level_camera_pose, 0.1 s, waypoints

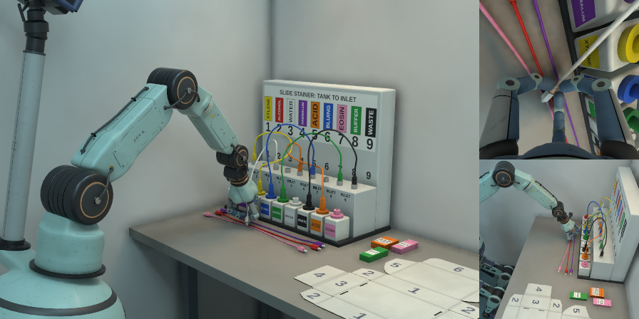R 30 585 1859, 21 89 40, 98 -19 -10, 11, tips 0 -17 133, 8 5 133, -14 8 133. Base. Camera 610, 0 21 98, 100 0 0
R508646715521589540598481490011t500500500i500500500m500500500 B500500500

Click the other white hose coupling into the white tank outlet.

R508646715521589540598481490007i493496500m499500500
